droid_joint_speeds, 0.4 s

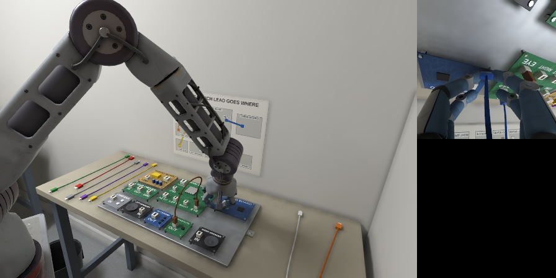R joints 18 36 107 46 38 166, 878 -72 53, 26 39 -88, -76 65 7, 13, tips 18 -14 145, 18 15 145, -18 24 146, -18 -24 146. Torso joints 355. Base. Camera 435 -581 531, 57 74 -35, 80 -60 3

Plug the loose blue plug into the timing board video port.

[-0.07, -0.12, -0.04, -0.31, 0.02, -0.02, 1.00, 0.000, 0.000, 0.000, 0.000, 0.000, 0.000, 0.000, 0.000, 0.000, 0.000, 0.000, 0.000, 0.000, 0.000, 0.000, 0.000]
